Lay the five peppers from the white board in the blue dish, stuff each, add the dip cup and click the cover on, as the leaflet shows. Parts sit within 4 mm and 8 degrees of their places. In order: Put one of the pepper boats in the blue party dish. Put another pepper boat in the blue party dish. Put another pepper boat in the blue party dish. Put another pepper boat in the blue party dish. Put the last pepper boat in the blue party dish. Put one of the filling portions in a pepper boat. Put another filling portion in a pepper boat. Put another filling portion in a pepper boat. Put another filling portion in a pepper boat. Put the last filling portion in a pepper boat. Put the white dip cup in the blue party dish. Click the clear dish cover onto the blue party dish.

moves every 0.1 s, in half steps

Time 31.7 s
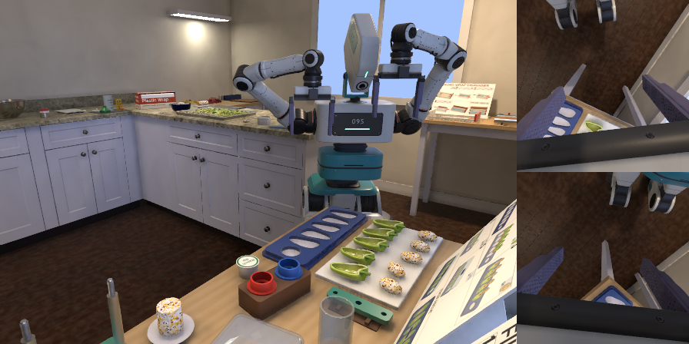C517 R544560566500600500600500497128e482510605 L613542549500600500600500497128e674491589

hold
B500500498
B501500493
B502500486
B503500479
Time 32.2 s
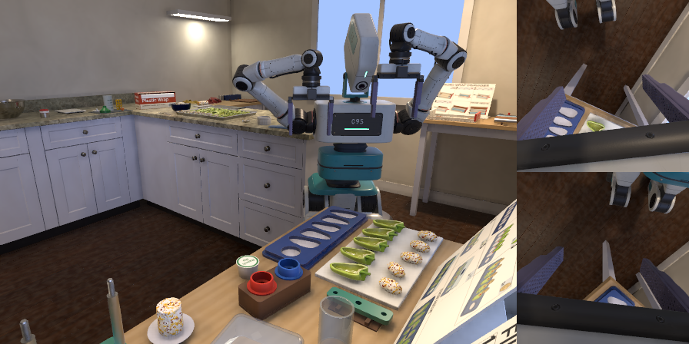C517 R542560566500600500600500494128e481510607 L612542548500600500600500495128e673491587

B504500472
B505500466
R498500501 B505500460
L497500499 B506500453
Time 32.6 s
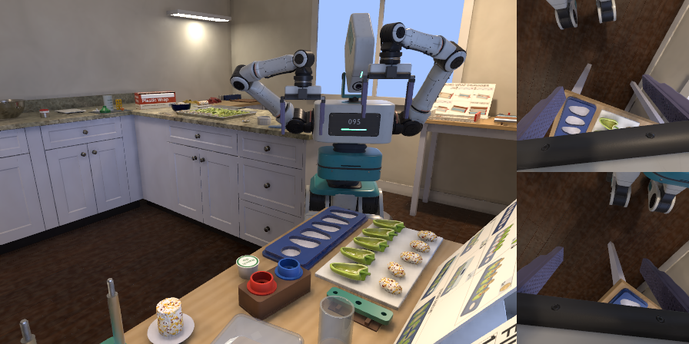C517 R535560571500600500599500484128e478510617 L602542545500600500599500484128e667491578

B507499447
B508499443
B508500438
B509500433
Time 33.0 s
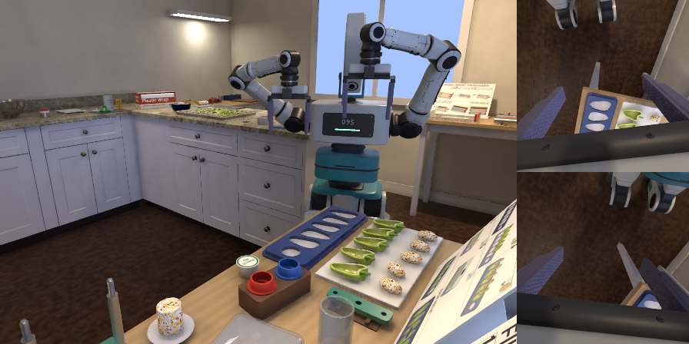C517 R524560578500600500595500470128e475510635 L587542543500600500595500470128e654491564

B509499429
B510499426
B510499423
B511499421
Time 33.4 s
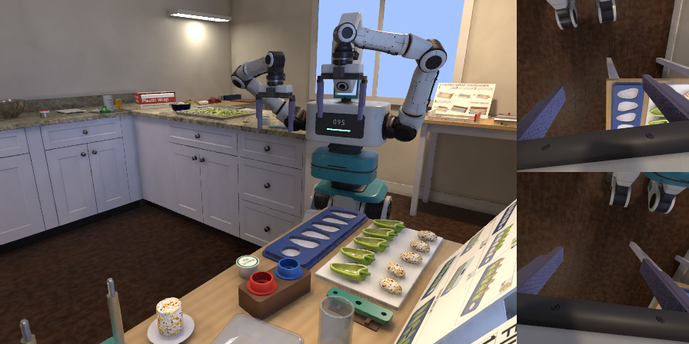C517 R510560594500600500585500447128e477510659 L562542544500600500585500447128e635491549

B511499419
R498500501 B511500418
B511500418
B511499418
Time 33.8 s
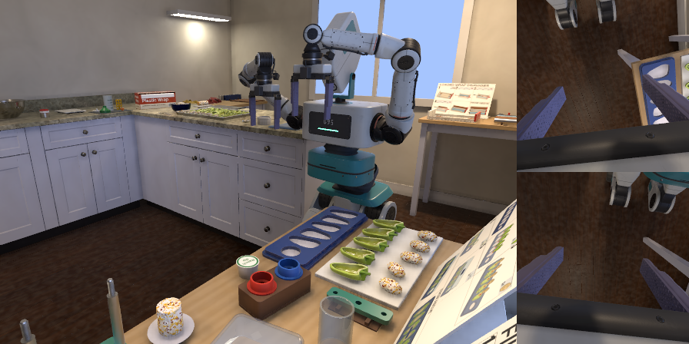C517 R500560613500600500569500427128e484510684 L538542552500600500569500427128e610491538

B511499418
B511499419
B510499421
B510499423
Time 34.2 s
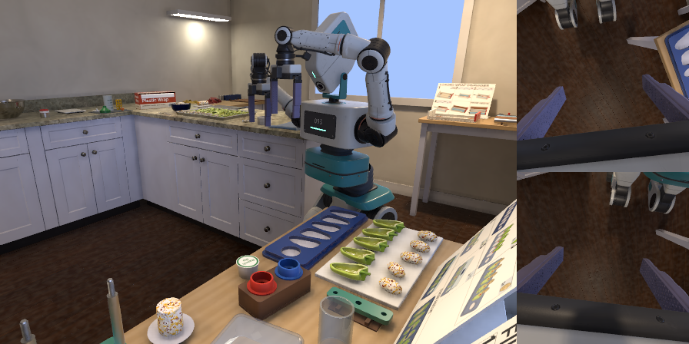C517 R496560633500600500548500412128e498510707 L517542565500600500548500412128e583491533

B510499426
B510499429
B509500434
B508500438
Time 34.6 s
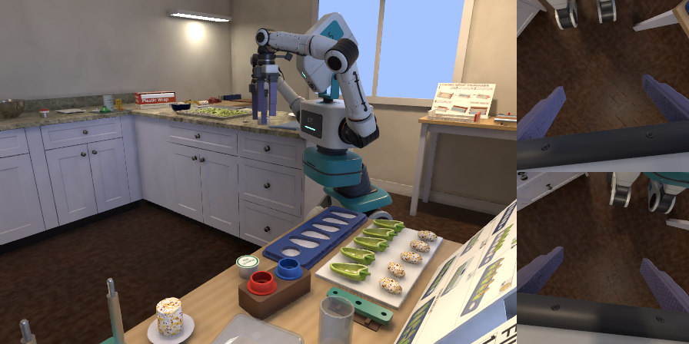C517 R496560652500600500528500404128e514510723 L502542581500600500528500404128e559491535

R502500499 B507500443
B507499448
B506499454
B505500460
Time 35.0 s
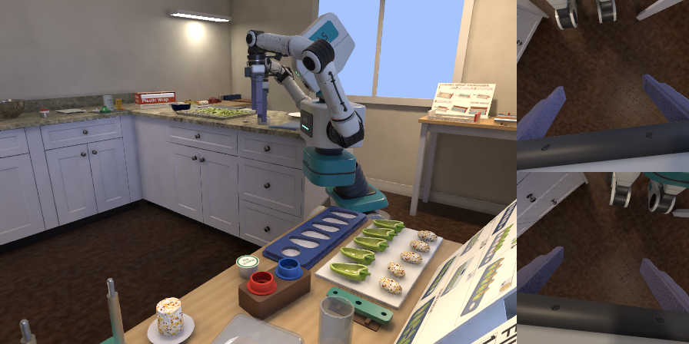C517 R499560666500600500512500401128e528510733 L493542594500600500512500401128e542491540

B505500466
R499500498 B504500472
B503500479
L502500499 B502500486
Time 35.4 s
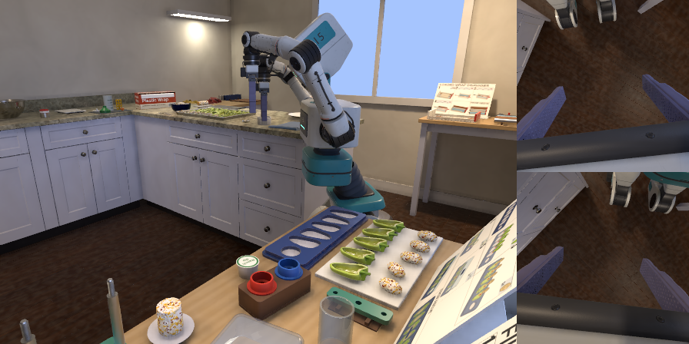C517 R501560673500600500503500400128e536510737 L489542602500600500503500400128e533491544

R501500497 B501500494
B502500501
B507500507
L499500498 B514500513
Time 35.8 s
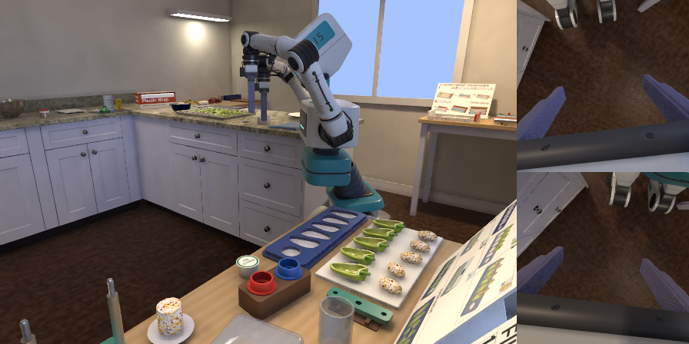C517 R500560672500600500503500400128e535510736 L488542602500600500503500400128e532491543

B522501520
R497500499 B530501527
B536501533
B542501539
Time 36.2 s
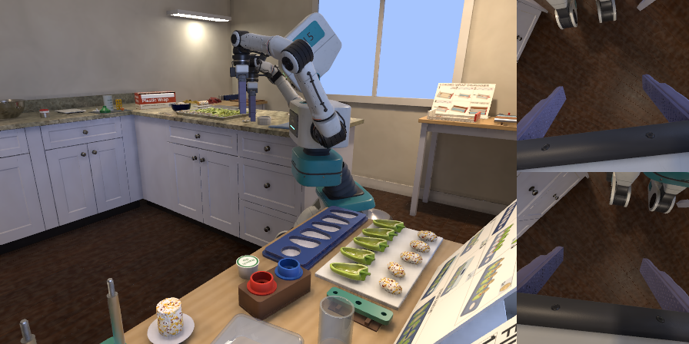C517 R484560665500600500511500401128e514510732 L477542594500600500511500401128e526491539

B548502544
R499500498 B553502549
L499502498 B557503553
B561503557
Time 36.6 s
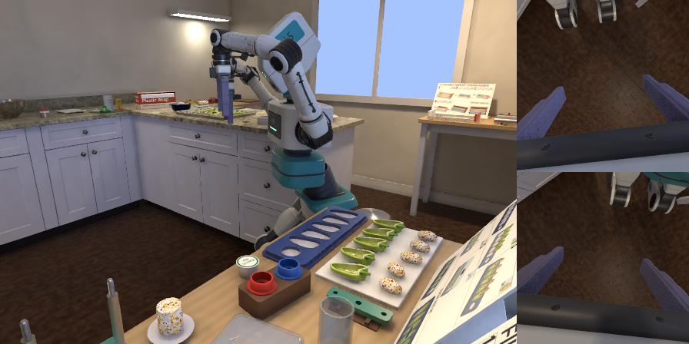C517 R455560648500600500525500403128e475510719 L460542577500600500525500403128e516491530

L501500497 B564504560
B567504563
B569504564
B570504565
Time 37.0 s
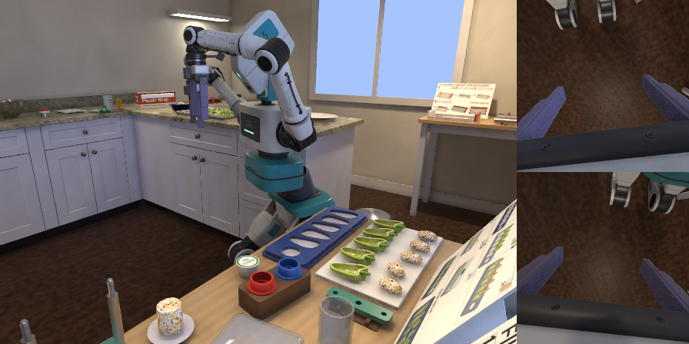C517 R423560621500600500543500410128e429510693 L441542551500600500544500410128e505491516

B570505565
B570505565
B569504564
B567503563
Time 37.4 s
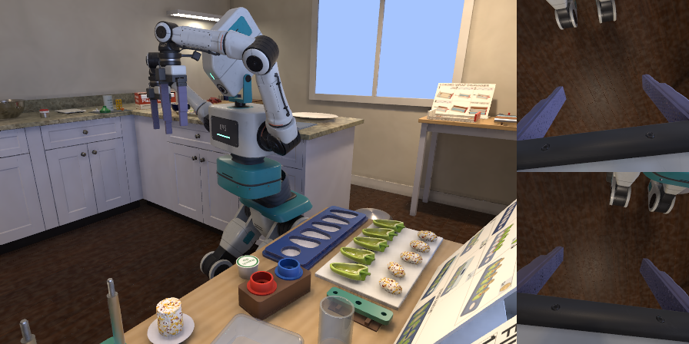C517 R396560585500600500561500420128e387510658 L427542521500600500561500420128e497491499

B564503560
B561503557
B557503553
B552503548
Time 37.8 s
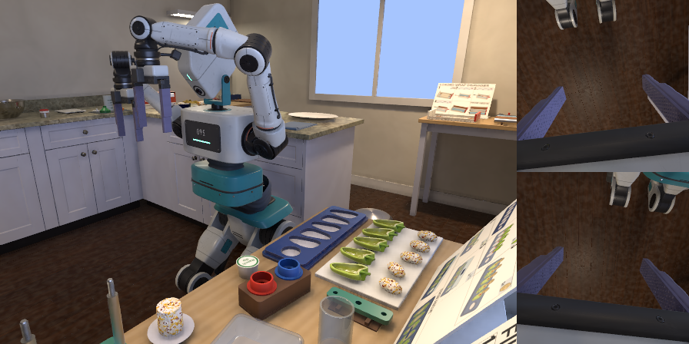C517 R378560551500600500574500432128e357510620 L420542493500600500574500433128e493491484

B547502543
B541502539
B535501533
B528500526
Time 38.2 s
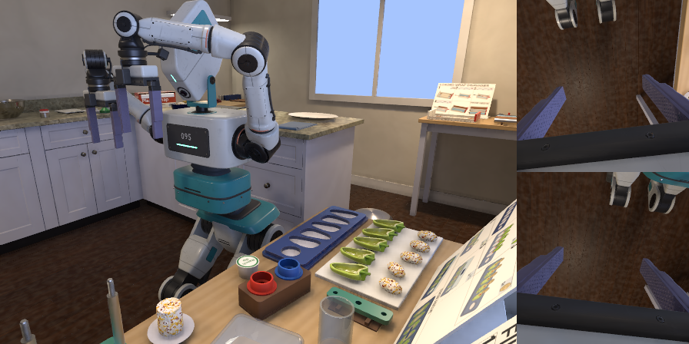C517 R370560525500600501581500442128e340510592 L419542473500600500581500442128e492491473

L499500503 B522500520
B515500514
R501500502 B507500507
B502500503
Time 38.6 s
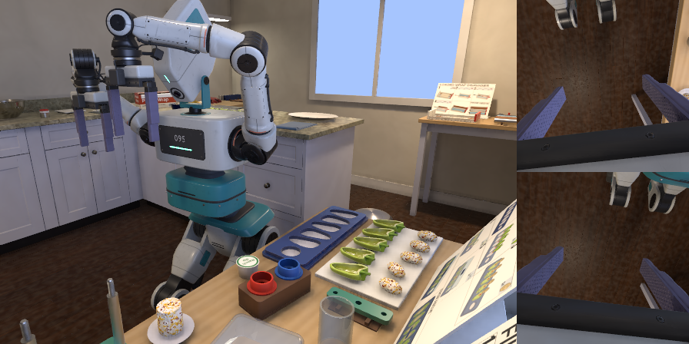C517 R367560515500600501584500446128e335510581 L419542465500600500584500446128e492491469

L499498503 B501500507
B504500514
R499500498 B507500522
R499500498 B509500529
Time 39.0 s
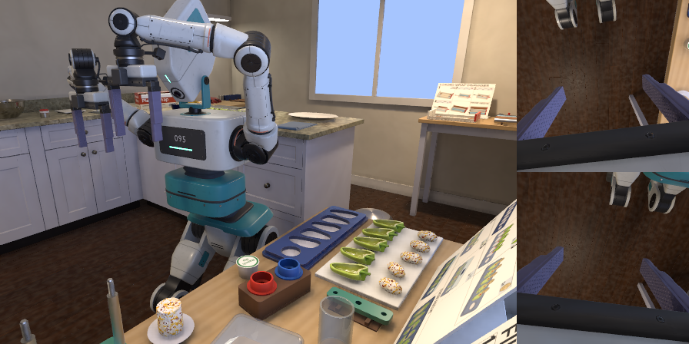C517 R368560511500600500586500449128e333510575 L421542463500600500586500449128e494491469

L502500499 B511501536
R502500499 B512501543
B514501549
B516500554
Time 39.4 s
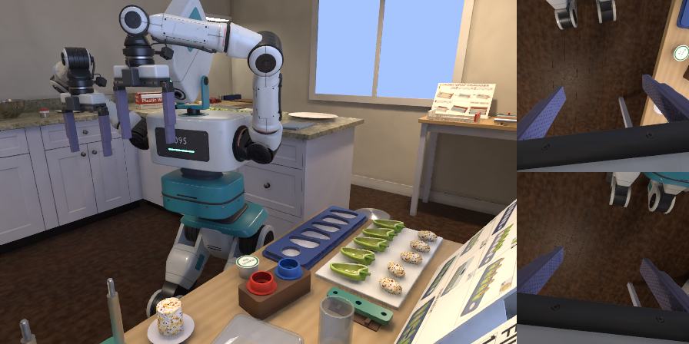C517 R372560496500600500592500460128e328510554 L431542455500600500592500461128e502491470

B517501559
B518501565
R502500499 L503500501 B520501569
B521501572
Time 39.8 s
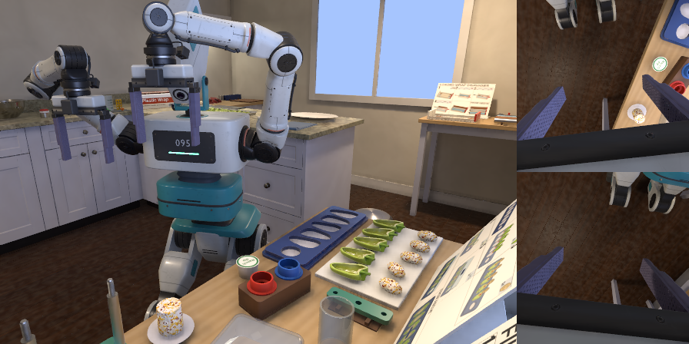C517 R381560474500600500598500479128e327510523 L446542445500600500598500479128e514491474

B522502575
B522502579
B523502581
B523502581
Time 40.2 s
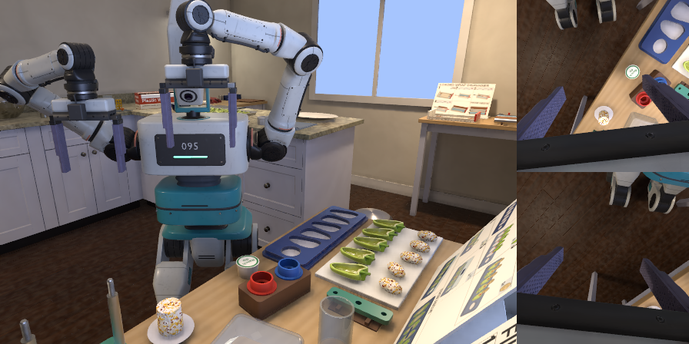C517 R397560449500600500600500503128e333510484 L468542438500600500600500503128e526491482

B524502582
B524501582
B523501581
L500500500 B523502580
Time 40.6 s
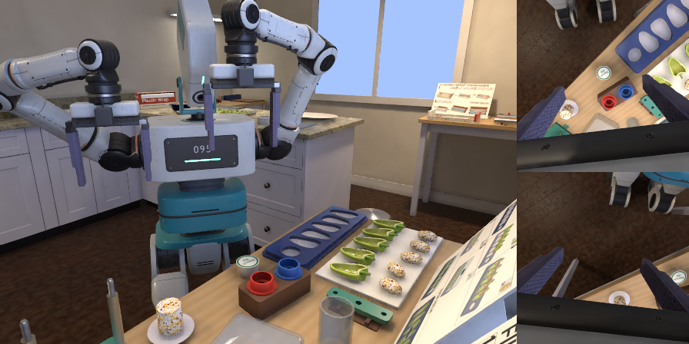C517 R420560429500600500596500528128e349510447 L491542436500600500596500528128e537491493

B522502578
B522502576
B521501572
B519501568
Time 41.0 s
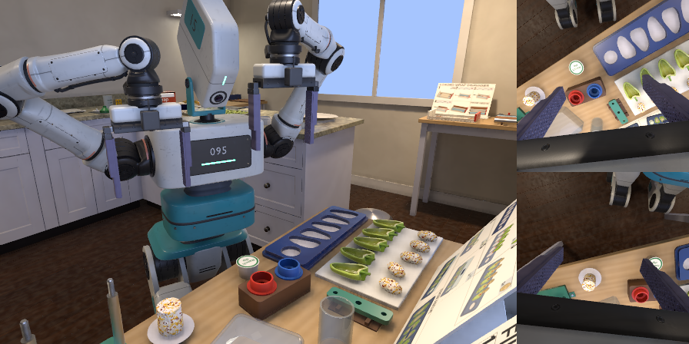C517 R446560416500600500587500550128e373510417 L514542439500600500587500550128e544491506

B518501564
B517501560
B516501554
B514501548
